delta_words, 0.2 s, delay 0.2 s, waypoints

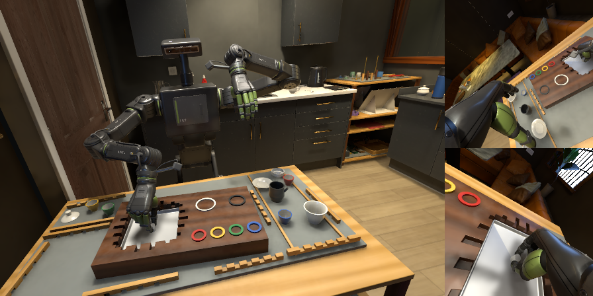R -261 487 549, 2 100 -2, -13 -2 -99, 3, tips 16 34 124, 16 59 125, 7 45 63, -10 43 56, -22 42 51. L 51 201 796, 0 100 0, -19 0 98, 96, tips 15 12 123, 21 -106 124, 4 -106 125, -13 -107 122, -28 -104 102. Base. Camera 536, -3 39 92, 100 7 0

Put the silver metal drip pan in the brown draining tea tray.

R down 7 tipaway 0 close 3t503516495i502485494m500500500r500500500l501499501 L left 1 up 1 B500500500
